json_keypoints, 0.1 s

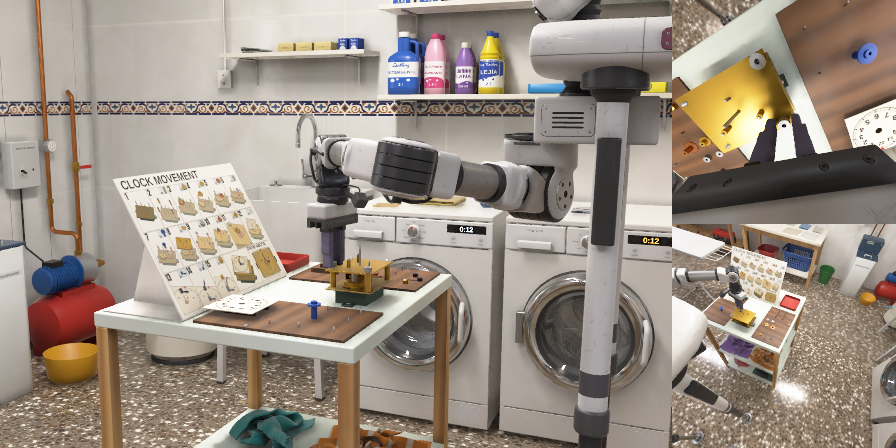R 640 39 83, 0 0 -100, 26 97 0, 22. Base. Camera 53 1456 403, 37 -91 -16, -93 -38 0
{"arm": {"points": [640.3, 38.5, 202.8, 634.5, 18.4, 82.8, 645.4, 58.7, 82.8]}, "base": [0.0, 0.0, 0.000]}

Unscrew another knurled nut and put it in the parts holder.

{"arm": {"points": [640.0, 38.4, 202.7, 624.8, 24.0, 82.7, 654.7, 53.2, 82.7]}, "base": [0.0, -0.2, 0.000]}
